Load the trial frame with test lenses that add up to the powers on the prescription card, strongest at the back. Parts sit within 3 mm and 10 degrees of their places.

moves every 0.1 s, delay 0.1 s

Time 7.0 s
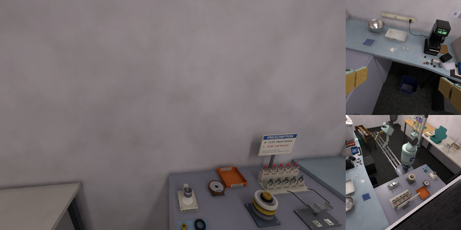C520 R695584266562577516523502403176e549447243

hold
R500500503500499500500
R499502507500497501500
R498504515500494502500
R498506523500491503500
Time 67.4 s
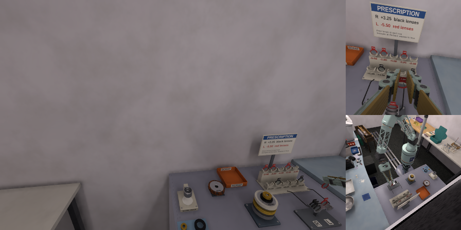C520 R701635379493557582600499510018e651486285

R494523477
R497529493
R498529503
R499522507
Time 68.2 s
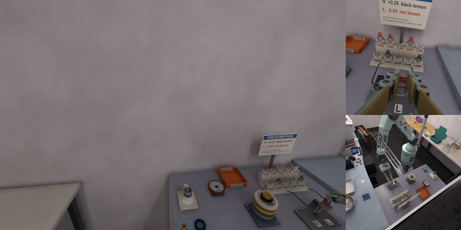C520 R698650370491557581599500511018e660494283

hold
R500501501
R500503500
R500505501
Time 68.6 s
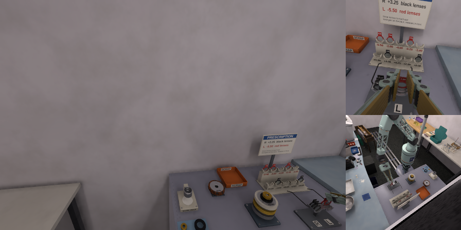C520 R699650370491558581599500511018e660494284

R500506501
R500506500
R500506500
R500506500
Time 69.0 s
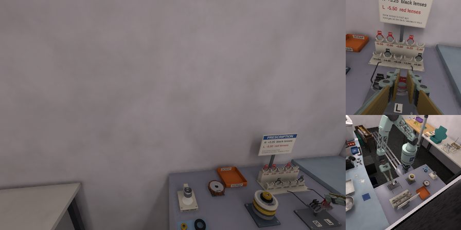C520 R698652370491558581599500511018e662495284

R500506500
R500505500
R500503500
hold
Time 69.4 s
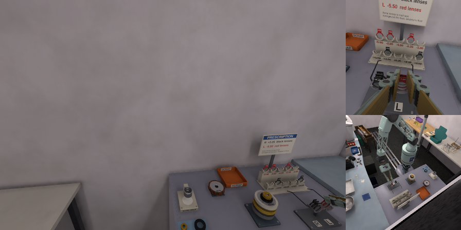C520 R699654370491557581599500511018e663497285

hold
R500501500500500500516
hold
hold
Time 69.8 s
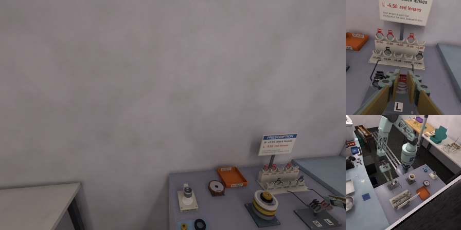C520 R698655370491557581599500511026e663497285

hold
R500498500
R500492500
R498485502
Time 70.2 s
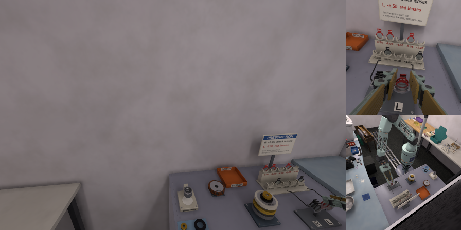C520 R698654370491557581599500511034e663497285

R492479508
R485476517
R475478528
R469482535
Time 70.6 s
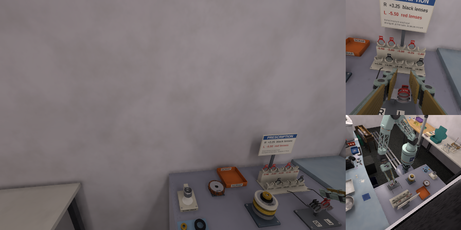C520 R695646375491557581599500511034e657491286

R465487540499500500500
R466490541
R465493541499500500500
R466496542
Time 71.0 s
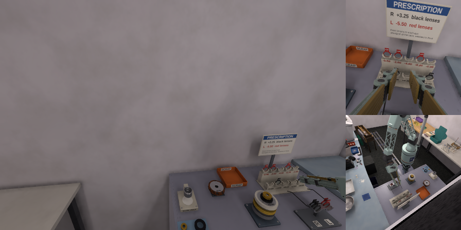C520 R681641391491559580599500511034e645485295

R466497542
R466500543499500500500
R468502542
R470503540
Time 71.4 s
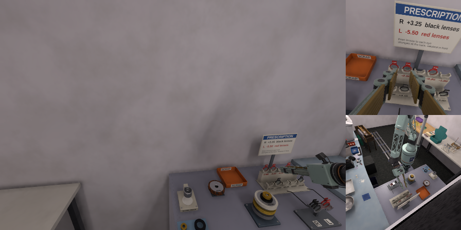C520 R667640409491560579599500511034e634483307

R477507535
R483508529
R490508520
R495506512
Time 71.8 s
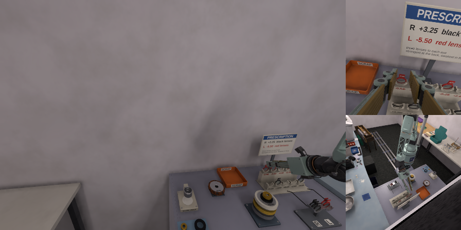C520 R657643422491561579599500511034e628485317

R499503505
hold
hold
hold
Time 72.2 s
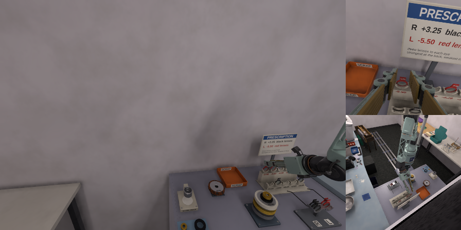C520 R657644425491560579599500511034e628487320

R500504502
R500507505
R499510507
R499510507500499500500
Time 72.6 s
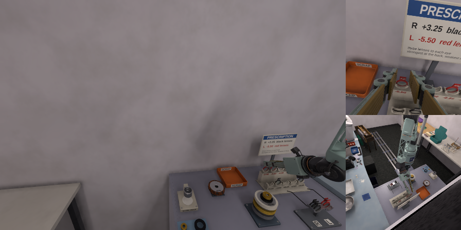C520 R657646426491560579599500511034e628488321

R499508505
R500506504
hold
hold
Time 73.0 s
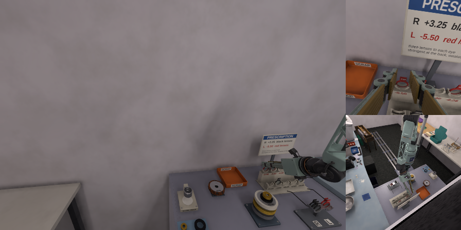C520 R657649428490560579599500512034e630491324

hold
R500500500500500500480
R501500500
hold
hold
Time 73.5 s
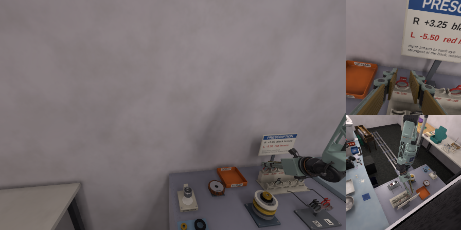C520 R657649428491560579599500512031e630491324

hold
hold
R499498500500500500495
R499490500
R501480499
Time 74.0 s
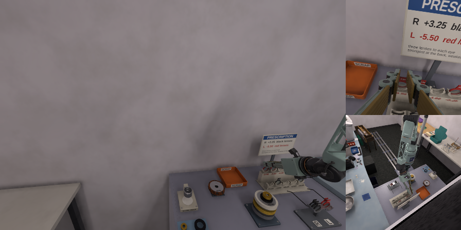C520 R656648428491560579599500512018e630491324

R505475493
R510475485
R518480472500500500500
R525486461
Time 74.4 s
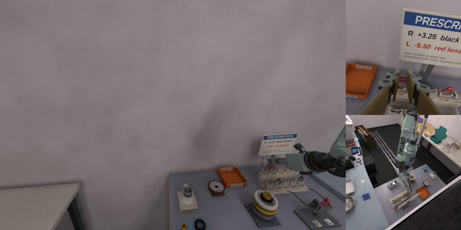C520 R659638424491560579599500511018e626485318

R530492454
R532497453
R532499453
R532500453
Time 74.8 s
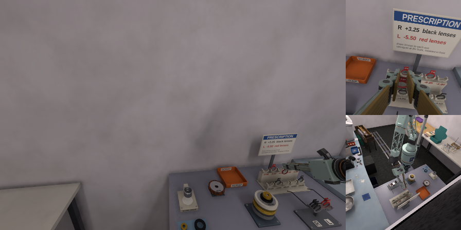C520 R671635405491560580599500511018e632481305

R531499452
R532499452
R532500452
R531501453
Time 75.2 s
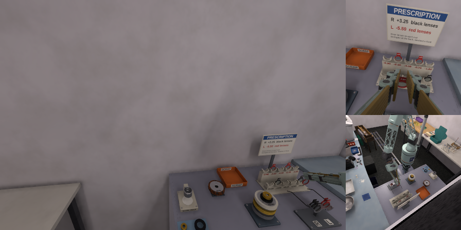C520 R684634386491560580599500511018e640481292

R530504455
R529507459
R524515471
R517522483
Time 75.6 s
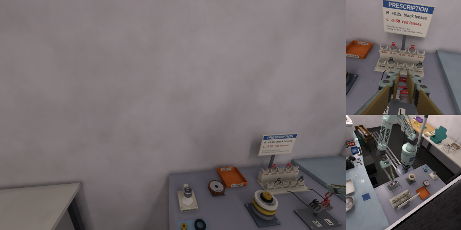C520 R697637367490560580599500512018e650484279

R509528498
R504527505
R500522508
R499514505
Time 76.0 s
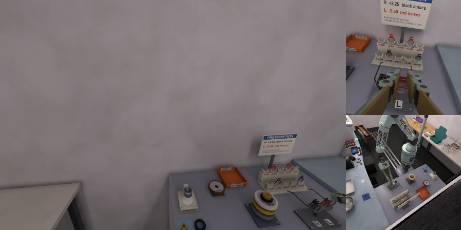C520 R699647367490560579599500512018e657490281

R499507502
hold
hold
hold
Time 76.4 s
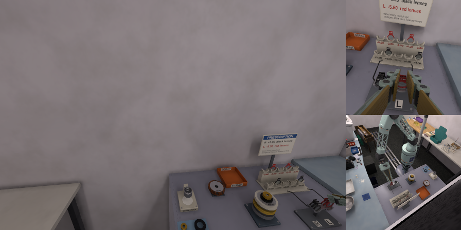C520 R699650368491560579599500511018e659492283

R500501501
R501503501
R501505501
R500506500
R500506500
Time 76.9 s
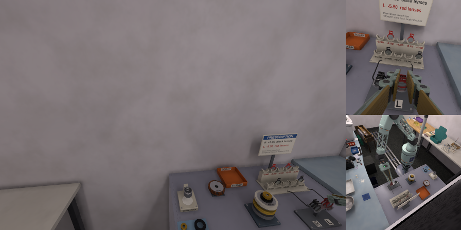C520 R699651368491560579599500511018e659493283

R500507500
R500507500
R500506500
R500504500
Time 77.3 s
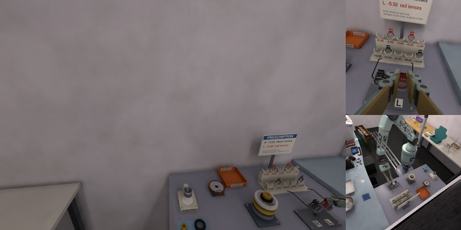C520 R699653368491560579599500511018e661495284

hold
hold
R500501500500500500516
hold
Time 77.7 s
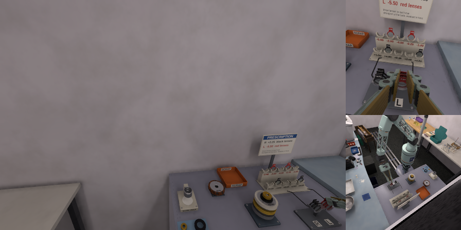C520 R699654368491560579599500511018e662495284

hold
hold
R500499500
R500494500
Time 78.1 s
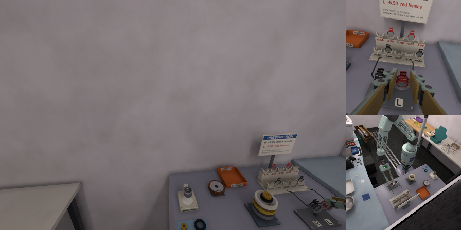C520 R699655368491560579599500511034e662496284

R500487499500500500540
R500478494500500500540
R501472487500500500540
R503470477500500500540
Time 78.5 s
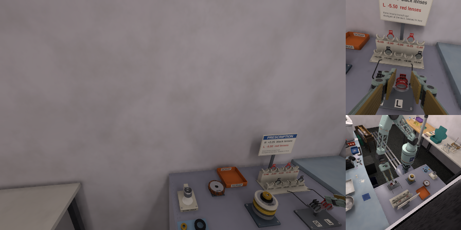C520 R699650367491560579599500511047e659492282

R504472469500500500540
R504478469500500500540
R503485474500499501540
R502491482500499501540
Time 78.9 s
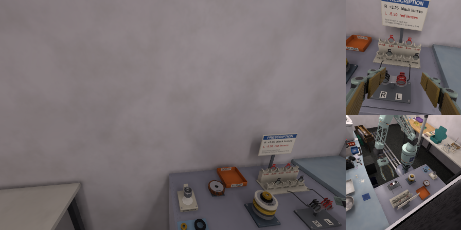C520 R700638356492560579599499510104e652484273

R502496488500499501540
R500498495500500500540
R500500499500500500528
hold
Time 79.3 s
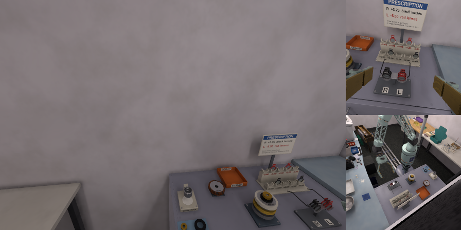C520 R701636351491560579599500511162e651482269

hold
hold
hold
hold
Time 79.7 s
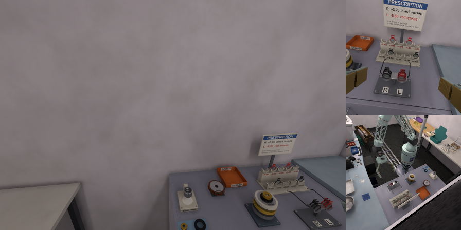C520 R701636351491560579599500511175e651482269

hold
hold
hold
hold
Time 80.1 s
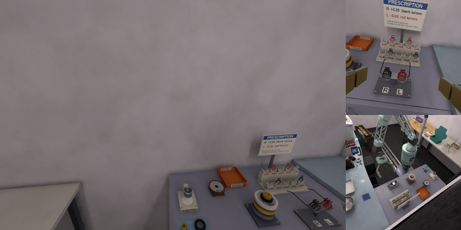C520 R701636351491560579599500511175e651482269

hold
hold
hold
hold
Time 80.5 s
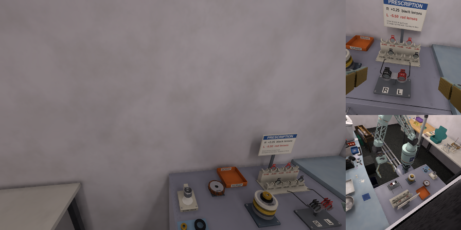C520 R701636351491560579599500511175e651482269

done
